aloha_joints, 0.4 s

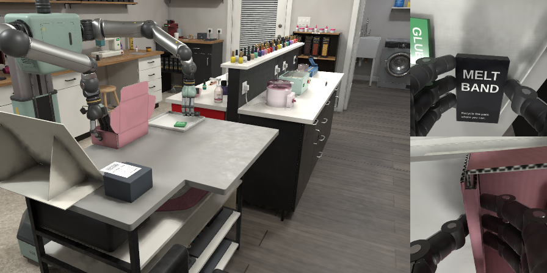R joints 93 34 -114 113 -66 -15 76, 489 -153 46, 17 0 -99, 0 100 0, 4, tips 0 -13 145, 23 9 147, 0 9 146, -23 9 146. L joints 95 30 -124 58 -64 19 49, 657 339 53, 1 0 -100, -31 95 -1, 48, tips 0 35 145, 23 -31 147, 0 -30 146, -23 -30 147. Torso joints 741. Base. Camera 1508 -1204 588, -41 84 -36, 90 44 1
[1.652, 0.531, -2.156, 1.016, -1.116, 0.335, 0.862, 0.38, 0.000, 0.035, 0.145, 0.023, -0.031, 0.147, 0.000, -0.030, 0.146, -0.023, -0.030, 0.147, 1.625, 0.600, -1.986, 1.968, -1.154, -0.269, 1.326, 0.03, 0.000, -0.013, 0.145, 0.023, 0.009, 0.147, 0.000, 0.009, 0.146, -0.023, 0.009, 0.146, 0.741, 0.000, 0.000, 0.000]

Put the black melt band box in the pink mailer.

[1.682, 0.592, -2.128, 1.155, -1.134, 0.277, 0.900, 0.26, 0.000, 0.026, 0.143, 0.023, -0.026, 0.146, 0.000, -0.026, 0.146, -0.023, -0.024, 0.145, 1.625, 0.599, -1.986, 1.971, -1.155, -0.271, 1.330, 0.00, 0.000, 0.007, 0.135, 0.023, -0.001, 0.143, 0.000, -0.006, 0.139, -0.023, 0.000, 0.143, 0.741, 0.000, 0.000, 0.000]
